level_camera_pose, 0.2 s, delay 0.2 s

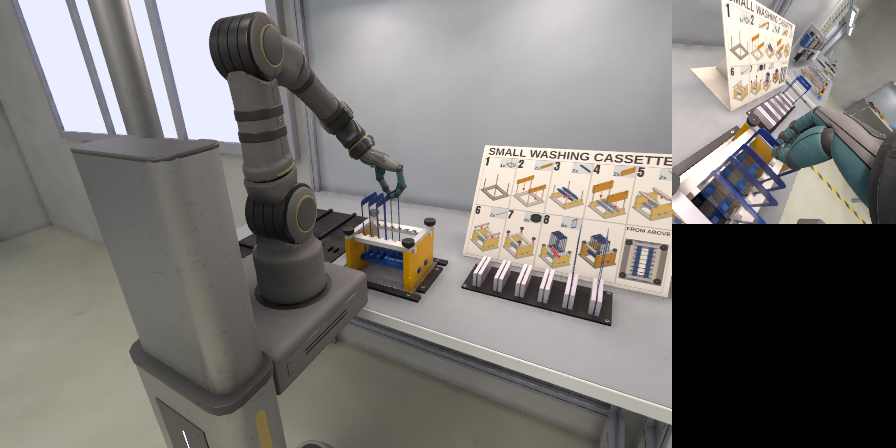R 105 299 841, 8 99 8, 89 -3 -45, 0, tips 14 37 103, 17 46 104, 4 45 101. Base. Camera 502, -3 40 92, 100 8 0
R526575460508599508589497455000t500500500i500500500m500500500 B500500500

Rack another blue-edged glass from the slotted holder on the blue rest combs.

R526579460508599507589496455001t500510496i500494498m500496498
